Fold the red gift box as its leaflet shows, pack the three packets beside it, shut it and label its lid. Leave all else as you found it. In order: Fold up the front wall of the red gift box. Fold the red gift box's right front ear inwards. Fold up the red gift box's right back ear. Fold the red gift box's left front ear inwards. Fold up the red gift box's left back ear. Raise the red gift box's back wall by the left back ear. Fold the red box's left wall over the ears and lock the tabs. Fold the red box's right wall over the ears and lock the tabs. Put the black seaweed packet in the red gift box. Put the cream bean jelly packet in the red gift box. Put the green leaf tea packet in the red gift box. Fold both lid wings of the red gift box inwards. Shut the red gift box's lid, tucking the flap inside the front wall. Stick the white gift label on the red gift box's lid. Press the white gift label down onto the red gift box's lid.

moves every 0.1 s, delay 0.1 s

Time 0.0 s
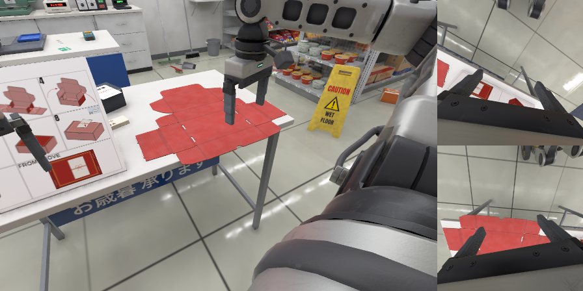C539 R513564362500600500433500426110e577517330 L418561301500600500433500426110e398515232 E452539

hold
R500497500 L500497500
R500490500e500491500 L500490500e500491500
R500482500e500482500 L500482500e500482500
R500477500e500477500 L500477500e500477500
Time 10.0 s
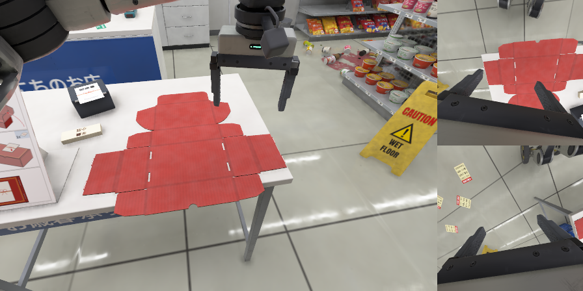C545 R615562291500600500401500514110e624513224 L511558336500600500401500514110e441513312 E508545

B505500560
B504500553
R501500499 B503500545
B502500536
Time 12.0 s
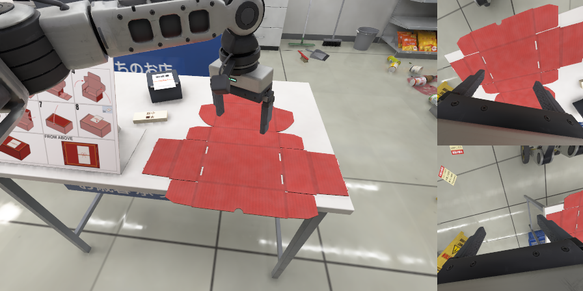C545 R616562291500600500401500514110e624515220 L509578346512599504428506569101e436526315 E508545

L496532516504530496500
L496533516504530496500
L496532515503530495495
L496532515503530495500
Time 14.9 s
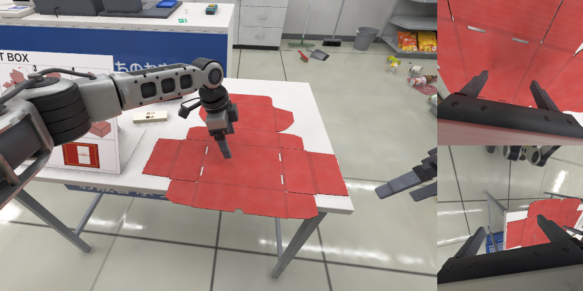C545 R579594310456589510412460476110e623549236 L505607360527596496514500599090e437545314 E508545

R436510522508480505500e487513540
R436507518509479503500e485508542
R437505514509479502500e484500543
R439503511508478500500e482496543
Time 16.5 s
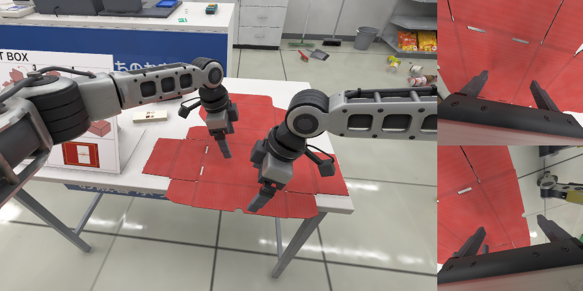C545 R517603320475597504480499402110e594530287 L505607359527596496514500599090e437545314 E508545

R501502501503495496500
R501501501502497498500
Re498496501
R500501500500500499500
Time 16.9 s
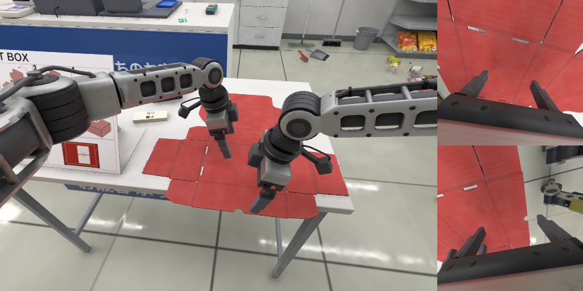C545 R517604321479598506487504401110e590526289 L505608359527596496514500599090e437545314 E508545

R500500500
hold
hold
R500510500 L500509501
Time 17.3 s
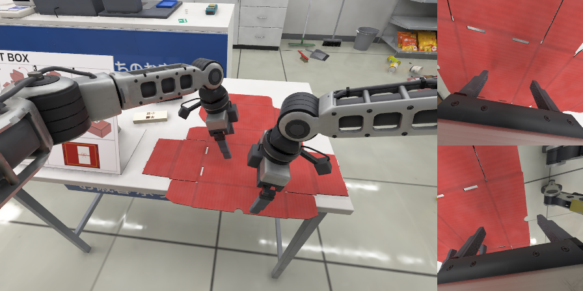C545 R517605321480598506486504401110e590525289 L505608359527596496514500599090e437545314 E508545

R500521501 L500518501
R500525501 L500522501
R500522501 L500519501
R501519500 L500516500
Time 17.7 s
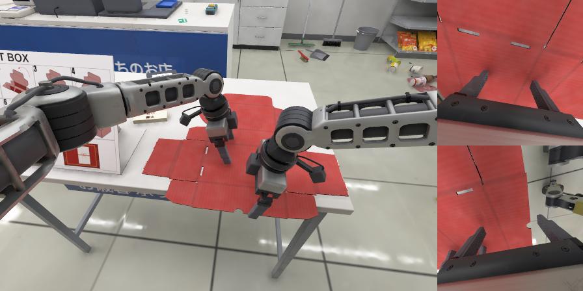C545 R518614321480598506486504401110e588531290 L505616360527596496514500599089e439549313 E508545

R501516500 L500515500
R501509503 L500516500
R501506504499500500473
R501506505
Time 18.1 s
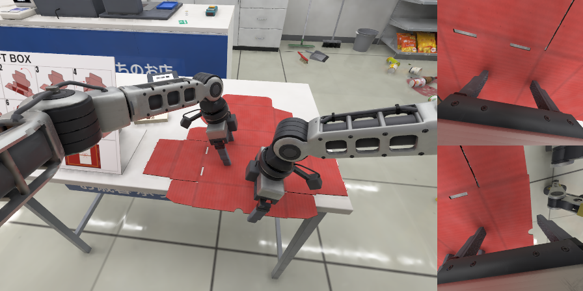C545 R518617323480598508486505401095e588533291 L505616361528596496514500599089e440550314 E508545

R501506501
R501506504498500501500 L500516499500500500500
hold
hold
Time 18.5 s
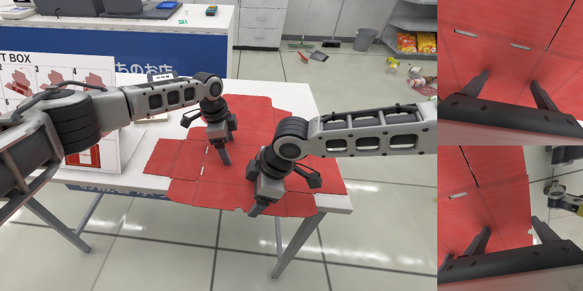C545 R518616323480598507487505401087e588533291 L505616361528596496513500599089e440550314 E508545

R502506504498500500506
hold
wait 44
R502504505490500501500
R502500505482500502500
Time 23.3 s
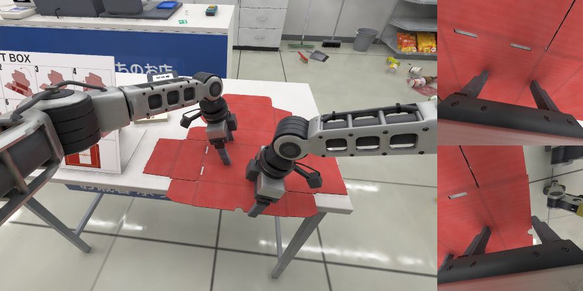C545 R518616323480598506487503401087e588533291 L505616361528596496513500599089e440550314 E508545

R502499506478500503500
R502499507477500503500
R502499508477501503500
R502499508478501503490
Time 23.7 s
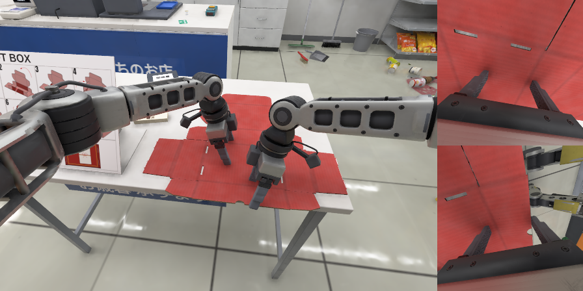C545 R518612324476593472488469406085e582538294 L505616361528596496513500599089e440550314 E508545

R502500509478501503500
R502503509480501502496
R502504508488501502500e477509507
R502506506496501501500e491503503 L500516498
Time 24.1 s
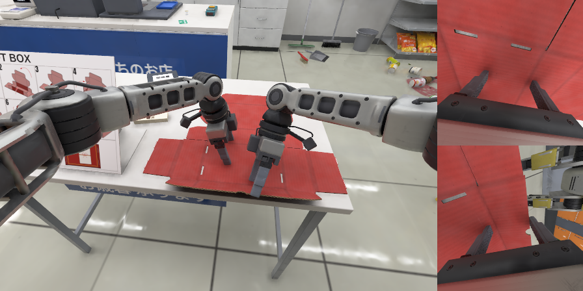C545 R518610325472581448489444418079e572543297 L505616361528596496513500599089e440550314 E508545

hold
hold
hold
hold
R501508502507501499525
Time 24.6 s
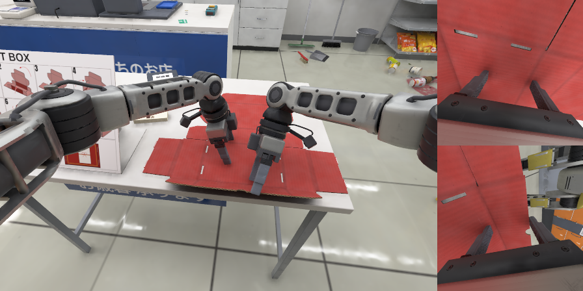C545 R518609325472581448490444418078e572543297 L505615361528596496513500599089e439549314 E508545

R501510498514501498527
R501515499522501497500
R502520504526501497507
R502520504526500497500
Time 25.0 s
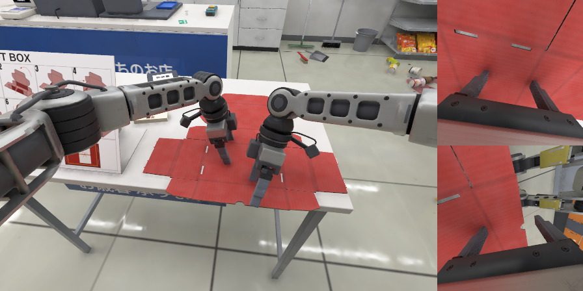C545 R518610322475591467487463408101e580538295 L505615362528596497513500599088e440549315 E508545

R503519505524500497500e514488494
R503518508520500498500e507489497
R503515510515500499480
R503512509508500499500
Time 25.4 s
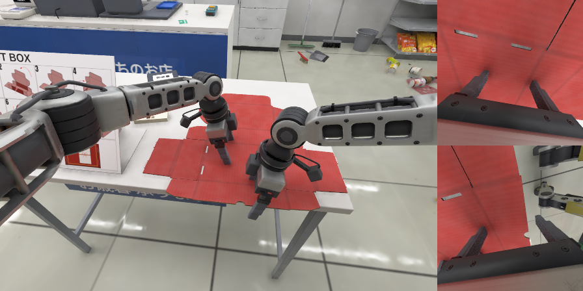C545 R518615322479598502487499401100e587531292 L505615362528596497513500599089e440549314 E508545

hold
R501507499498500500500
R501506500496500500500
R501504500490500501500
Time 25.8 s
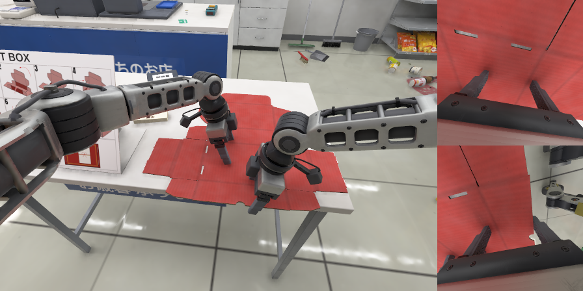C545 R518616323479598505487502401085e587531292 L505615361528596496513500599089e439549314 E508545

R502501501484500502500
R502500501480500502500
R502499502480500502497
R501499503484500502500
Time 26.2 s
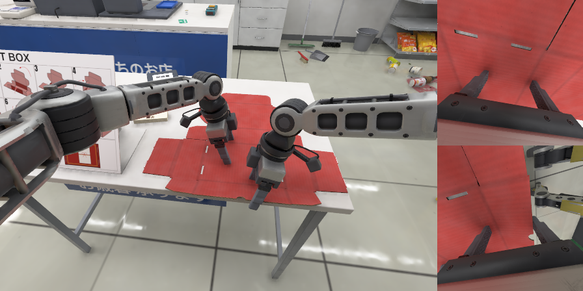C545 R518613324477595482487478403084e584535293 L505615361528596496513500599089e439549314 E508545

R501497504489501501500
R501494506497501500500
R501490508505500500500
R501487511511500499500e508483497
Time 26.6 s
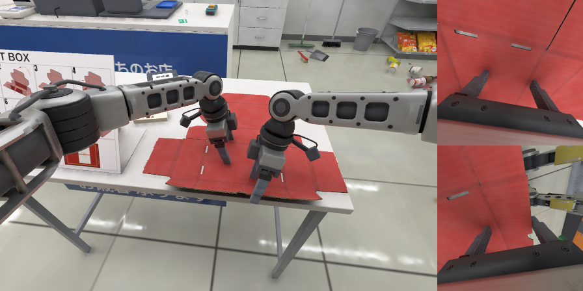C545 R518610325476594477488474404083e583535294 L505615361528596496513500599089e439549314 E508545

R501487513514501498500e507479497
R502488514516501498500
R502489515517501498500
R502493516516500498500
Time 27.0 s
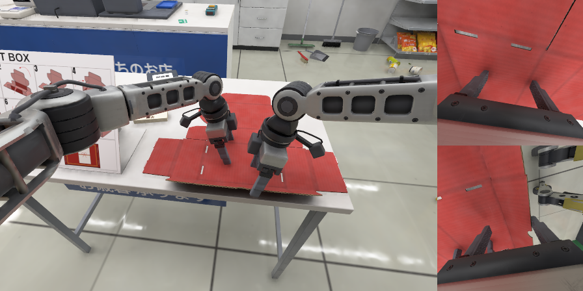C545 R519605329479598498487496401083e586527292 L505615361528596496513500599089e439549314 E508545

R502497519515500499478
R504501522515501498500
R505502525516501498460
R504506524516500498473e497494501
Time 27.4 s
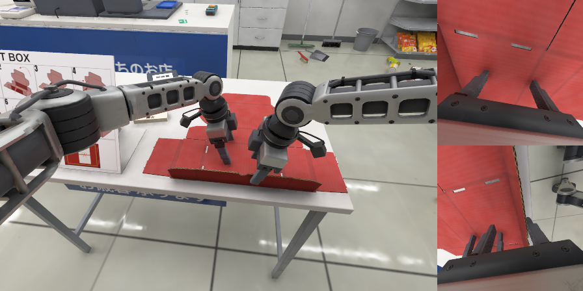C545 R519604335481597517487514402048e587525291 L505615361528596496513500599089e439549314 E508545

R503508522514500498500e496498502
R502508514509500499500
R502503507
R502488499498501500500
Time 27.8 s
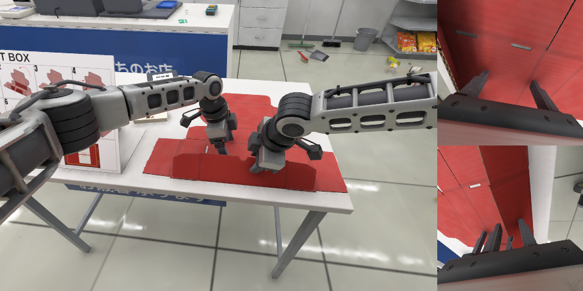C545 R520606341483593532488530406036e586524292 L505615361528596496513500599089e439549314 E508545

R503472495495502500500
R504463493494502500500
R505464490493501499500
R511472486490500499500e507482492
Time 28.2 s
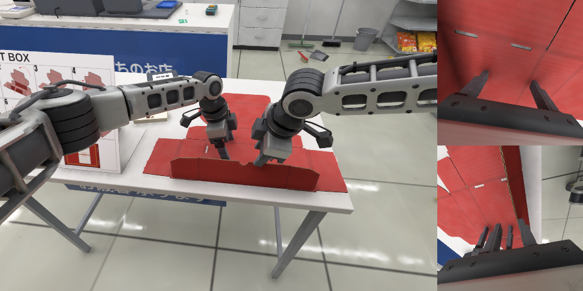C545 R521594338484595526485524404035e588519290 L505615361528596496513500599089e439549314 E508545

R517483480487500498497e510488491
R523492476486500497500e513494490
R526498473487499496500
R530503470490499495497
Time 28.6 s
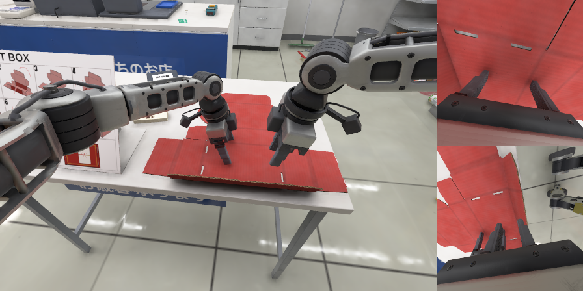C545 R530587327488599507486505401032e595514285 L505615361528596496513500599089e439549314 E508545

R533506467494500494476
R535507466497500493500
R533507468498500494500e521496478
R520505480498500496500
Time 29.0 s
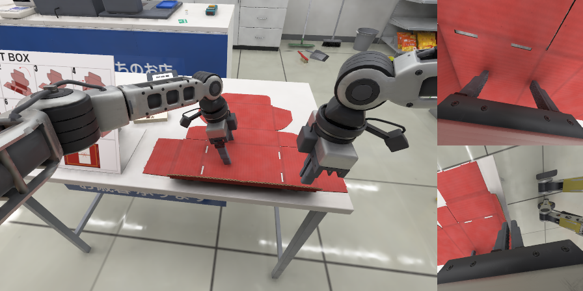C545 R543589314496600501487501401006e602513278 L505615361528596496513500599089e439549314 E508545

R507502494
R501502501
hold
hold
hold
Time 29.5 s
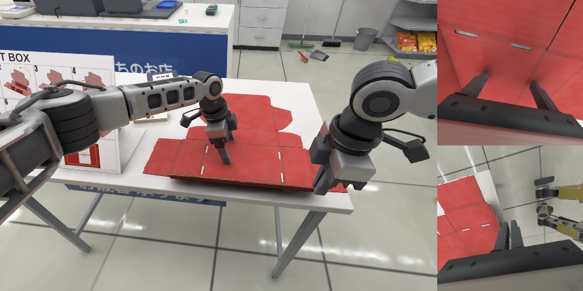C545 R546590310498600500487500401006e606513274 L505615361528596496513500599089e439549314 E508545

R500501503
R500502503
hold
hold
hold
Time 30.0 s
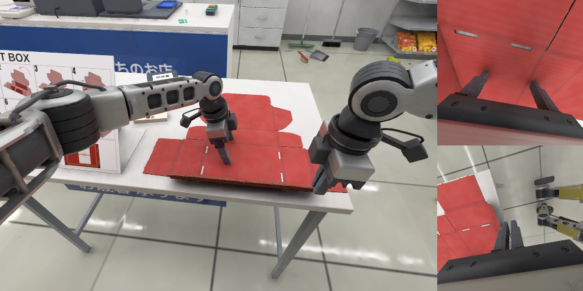C545 R546590310498600500487500401006e605513275 L505615361528596496513500599089e439549314 E508545

R505520505
R510538508500499499500
R511543510
R510537513500499499500
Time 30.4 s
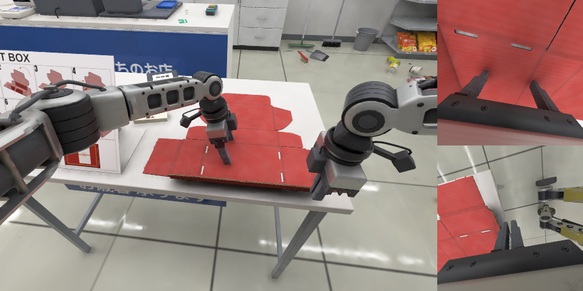C545 R549602313499600500488500401006e605519277 L505615361528596497513500599089e439549314 E508545

R509527517500499501500e495512507
R508517520500500503514
R505510522501500506500
R503512520500501509536
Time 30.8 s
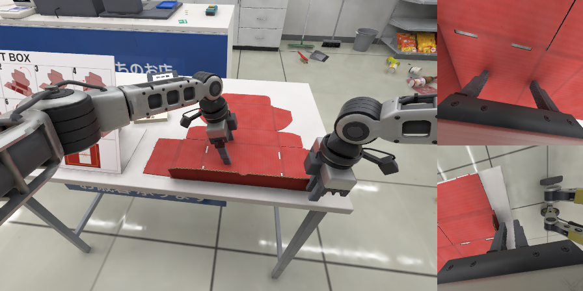C545 R552609320495600501489500401020e605523278 L505615361528596496513500599089e440549314 E508545

R492505519501500510500
R485499516501500509522
R480500512500500507500
R480501510500500505509
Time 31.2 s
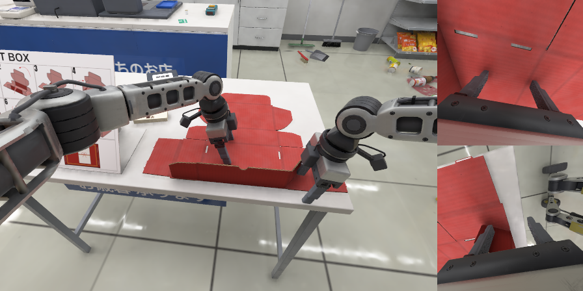C545 R548610326483598502488500401071e605526278 L505615361528596496513500599089e439549314 E508545

R478501508500500503500
R479501508
R479501506e484498513
R480501505500500500482
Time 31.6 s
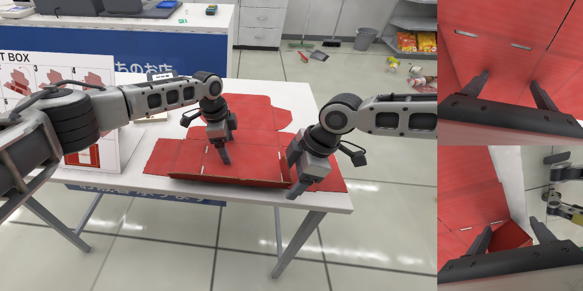C545 R539610329479598502488500401080e600528283 L505615361528596497513500599089e439549314 E508545

R480501504
R481501502500500500460
R488501501500500500460
R495501501500500500490
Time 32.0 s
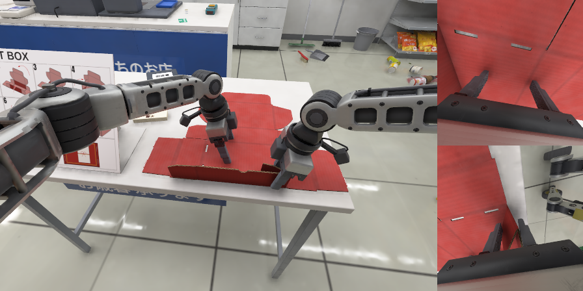C545 R531609329480598502488500401023e594527287 L505614361528596496513500599089e439549314 E508545

R499501501500500501490
R500501501499500501491
R501502502499500500500
R501501503
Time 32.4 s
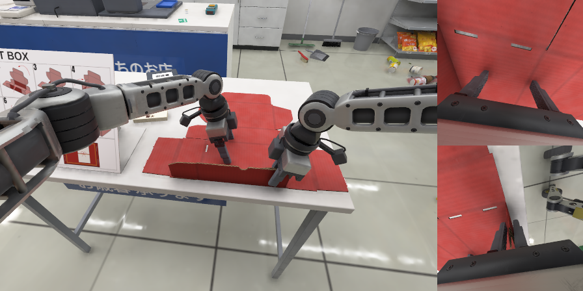C545 R530609329479598502488500401016e594527287 L505614361528596496513500599089e439549314 E508545

R501499507
R501497513500500500532
R500495517
R500492516500500500534
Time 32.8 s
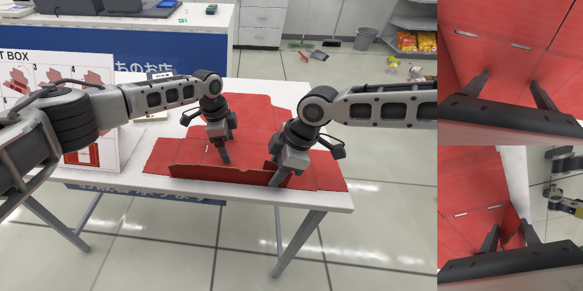C545 R530608334479598502488500401048e592527289 L505614361528596497513500599089e439549314 E508545

R500479512499501499500
R502466508499502498506e498480500
R503462509500506498500e499475498
R506468513500511498500
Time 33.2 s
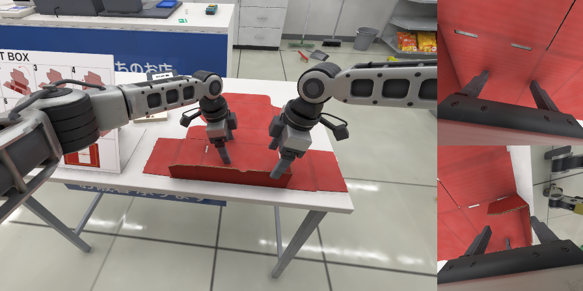C545 R531596338482598503484500401083e591521289 L505616361528596497513500599089e439549314 E508545

R510484522500520498500
R513498531501528499504
R515507535502532499500
R516509535503534500500e490501506
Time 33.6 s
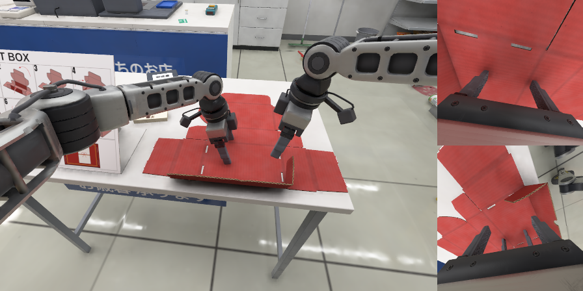C545 R536592349486598511449502414087e588520290 L505615361528596497513500599089e439549314 E508545

R516511533504534501500e490501506
R517513531504533501504
R516516528504532503500
R516518525505533504504
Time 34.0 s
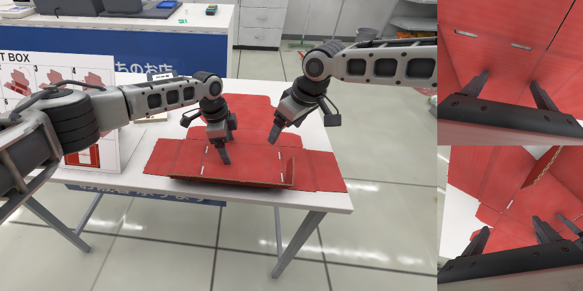C545 R543597362492597522414504449091e585522292 L505615361528596496513500599089e439549314 E508545

R516521522506533505500
R516522521506532506509e495508503
R517523521506532506500
R516521519506530505500
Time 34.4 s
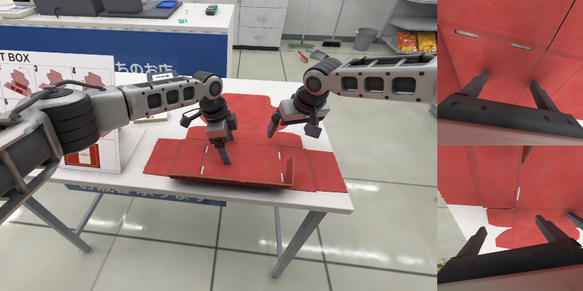C545 R550606370498594533400499495104e582526294 L505615361528596497513500599089e439549314 E508545

R510515511504519504500
hold
R501501502500501500500
hold
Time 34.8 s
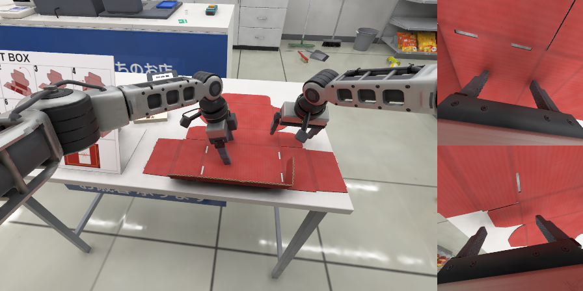C545 R552609373500593536401496512104e581529294 L505615361528596497513500599089e439549314 E508545

hold
R500512501
R501521500
R501523499
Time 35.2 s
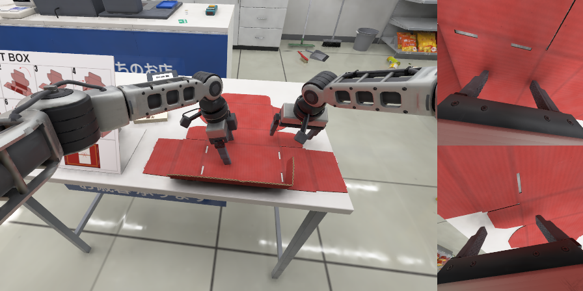C545 R553612373501593536401496512104e581529295 L505615361528596496513500599089e439549314 E508545

R500517499
R497510500
R495509500
R495509500499500501472
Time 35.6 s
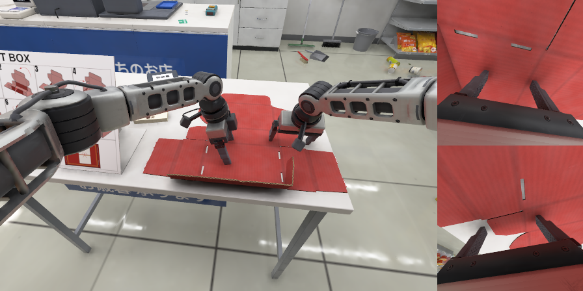C545 R553616373502593537401497512104e580533295 L505616361528596497513500599089e440549314 E508545

hold
hold
hold
hold
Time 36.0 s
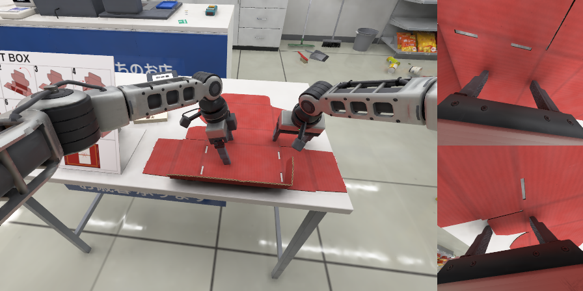C545 R553616373502593537401497512080e580533295 L505616361528596497513500599089e439549314 E508545

hold
R494506500498499492507
R493502500497500484500e475500509
R493500500496500479500e468502510
R492500500496500479500e467506508
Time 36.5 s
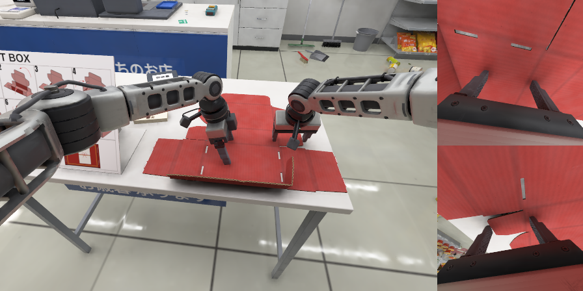C545 R552613373520592535402517512080e573532298 L505615361528596497513500599089e439549314 E508545

R491501500496500479500e464510507
R490501501496500480490e464517505
R490502501497500480500
R490503501497499483520
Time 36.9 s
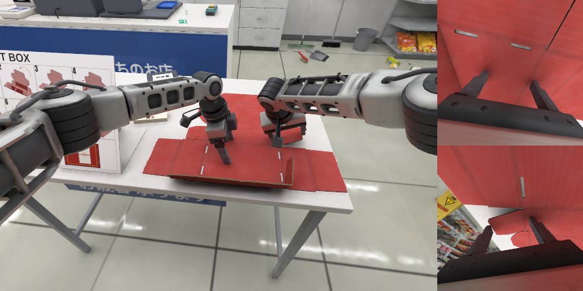C545 R551610373545584531411543512072e562534300 L505615362528596497513500599089e439549314 E508545

R492506500498499496500
R495512499500498512518
R496519499501498522500
R495521499502499527505
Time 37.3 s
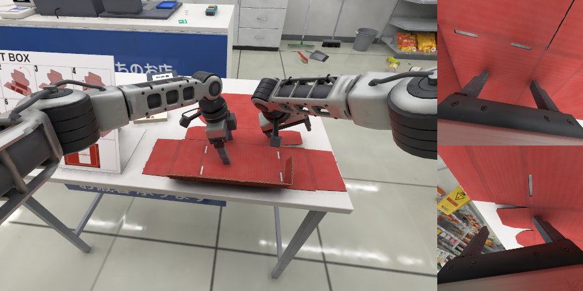C545 R553609373547582531412546512096e559536300 L505615361527596497513500599089e439549314 E508545

R494521499502499527500
R493521499501498526500
R490518499501498522500
R489516499500499517479
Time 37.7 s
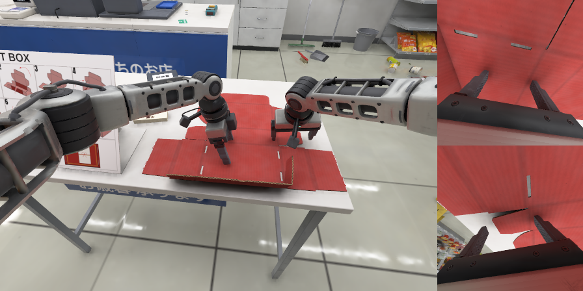C545 R554614373512593536401508513099e579537295 L505615361527596497513500599089e439549314 E508545

R489512500500499509500
R496509500
hold
R497508500498499498500
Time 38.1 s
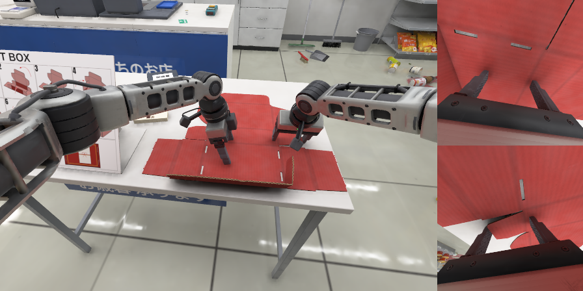C545 R552615373504593537401499513080e582538294 L505615361528596497513500599089e439549314 E508545

R496505500497499492500
R496502500496499484500
R495501500496499480500
R494500500497499481496
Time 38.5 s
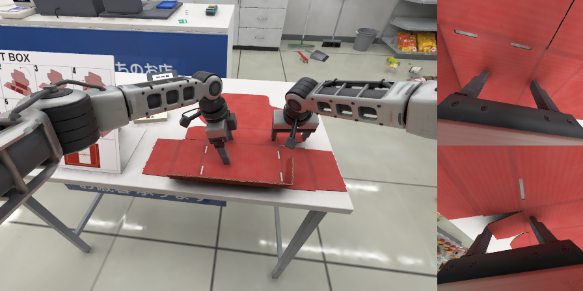C545 R552613373521591534402518513079e574536297 L505615361528596497513500599089e439549314 E508545

R493499500497499488500
R492497501
R489493502499499504500
R487489503501499511500
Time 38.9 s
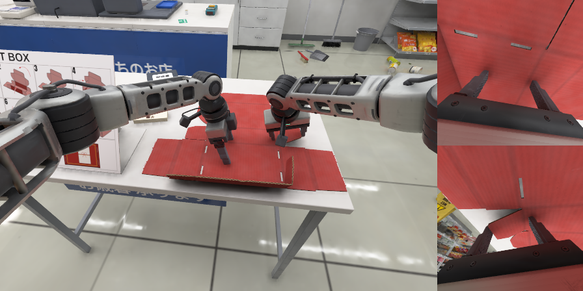C545 R550610373530590533405528512076e569535298 L505615361527596497513500599089e439549314 E508545

R487489504502499516500e518492496
R487491504502499519500e520493495
R485492504502499520500
R484494503501500520500
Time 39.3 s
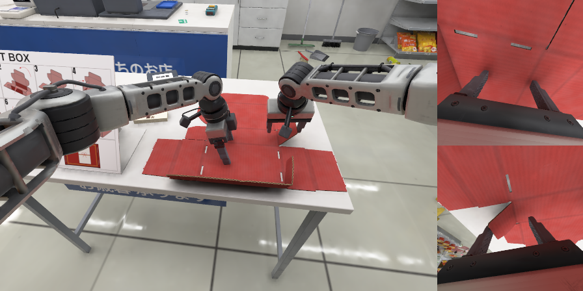C545 R545605374507593536401503512076e577532296 L505615361528596497513500599089e439549314 E508545

R483497503501500517500
R480500503501500515460
R477505504502500514500
R476512504502500514500
